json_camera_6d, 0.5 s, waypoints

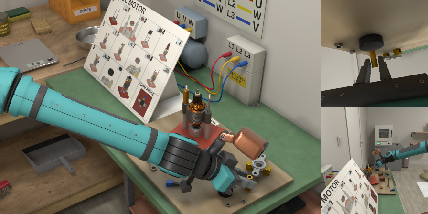R 213 179 1170, 79 33 53, -31 -53 79, 20. Camera 853, 0 -83 -56
{"arm": {"position": [0.213, 0.179, 1.170], "rotation": [-0.537, 0.780, 0.320, -0.307, -0.534, 0.788], "gripper": 0.020}}

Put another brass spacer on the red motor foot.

{"arm": {"position": [0.212, 0.164, 1.161], "rotation": [-0.536, 0.785, 0.312, -0.323, -0.532, 0.782], "gripper": 0.000}}
